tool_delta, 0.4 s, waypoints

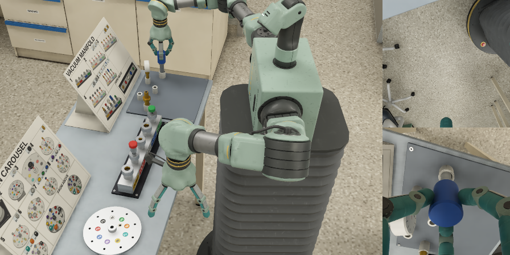R -120 1210 1768, 0 100 0, 89 0 -46, 30, tips 0 -24 146, 20 12 146, -20 11 146. L -24 1027 821, 0 100 0, 0 0 100, 142, tips 0 82 147, 71 -41 147, -71 -41 147. Base. Camera 2190, 1 68 73, 100 -1 0

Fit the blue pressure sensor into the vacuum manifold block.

R476510422500500481485t500509496i486493494m513493494 L500499500500500500500 B500501500
